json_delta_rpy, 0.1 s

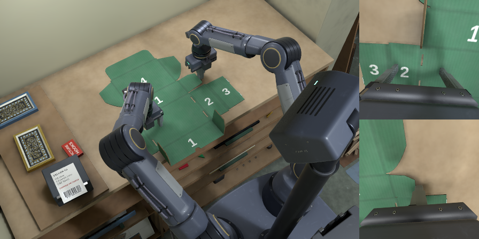R 614 -184 27, 0 -2 -100, 0 -100 2, 0. L 521 120 15, 1 0 -100, 1 -100 0, 110. Base. Camera -183 433 1239, 46 -30 -83, -55 -83 -1

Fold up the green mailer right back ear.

{"right": {"position": {"x": -0.2, "y": 5.3, "z": 9.1}}}
